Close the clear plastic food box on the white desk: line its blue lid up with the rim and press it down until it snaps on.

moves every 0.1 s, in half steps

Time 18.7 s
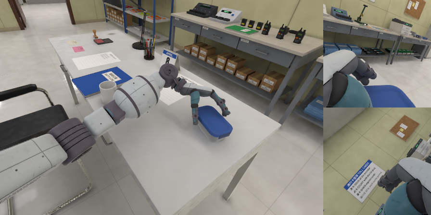C539 R583532264537487592589475461119t521486652i530630654m506630655e538647170 L555615386531563428405516473117t522509653i530370654m506373655e433607343

L480448489499496510500
L460464477497494511500
L449490469497494511500i500501500e428516507
L449508469497496511500e428518504
L462520476i500502501e449516500
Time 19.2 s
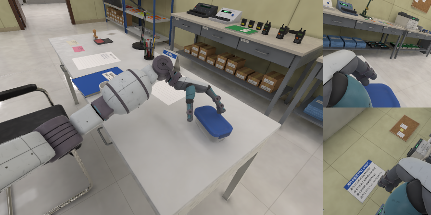C539 R583532264537487592589475461119t521486652i530630654m506630655e538647169 L546608380529565429405507468116t522509653i530372654m506374655e420608346

L479528487497500503500i500502501
L494532497
L500534500i500503501
L501536499i500502500
L501544499
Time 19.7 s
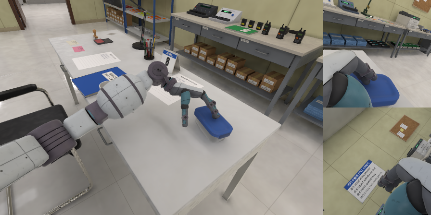C539 R582532264537487592589475461119t521486652i530630654m506630655e538647169 L543613379529564429406507468115t521509653i530374655m509374654e416611344

L504544499m497501501
Lm493502501
Lm491502502
Lm489503502
Lm488503502
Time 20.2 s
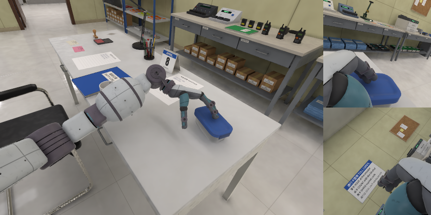C539 R582532264537487592589475461119t521486652i530630654m506630655e538647169 L543615379532564430406512467114t521509653i530375655m513374653e415613343

L507530496m487503502
L509520494m487503502
L511508494m487504503
L511488494m488504502
L508468497m489502502
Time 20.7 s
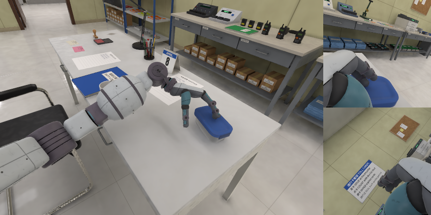C539 R582532264537487592589475461119t521486652i530630654m506630655e538647170 L544612378530564429406510468113t521509653i530375655m502377655e416612344

L501448504
L493430516m498499500
L486424534m505498499
L480430551m507498499
L477444562m507498499
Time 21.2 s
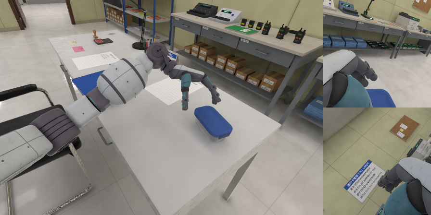C539 R583532264537487592589475461119t521486652i530630654m506630655e538647170 L541595386528564428405506468114t521509653i530375655m503375655e420602348

L476460564
L477474554
L483482542
L491492523
hold
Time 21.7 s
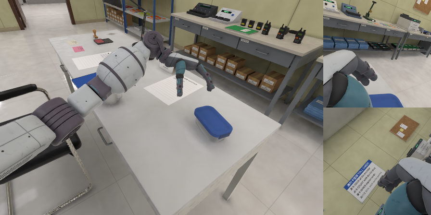C539 R583532264537487592589475461119t521486652i530630654m506630655e538647170 L537590396528564428405505468114t521509653i530375655m506374655e424594351

L500502500
hold
hold
L500500500
hold
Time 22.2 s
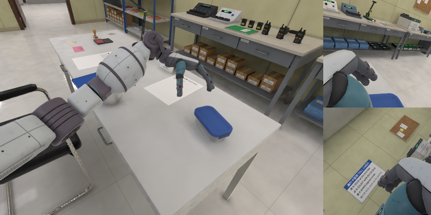C539 R583532264537487592589475461119t521486652i530630654m506630655e538647170 L537590397528564429405505468114t521509653i530375655m506374655e424594351

hold
hold
hold
hold
hold
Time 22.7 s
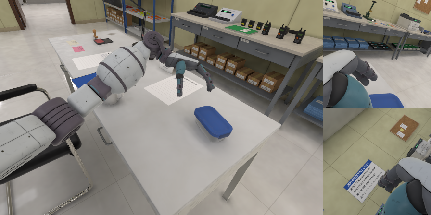C539 R583532264537487592589475461119t521486652i530630654m506630655e538647170 L537590397528564429405505468114t521509653i530375655m506374655e424594351

done
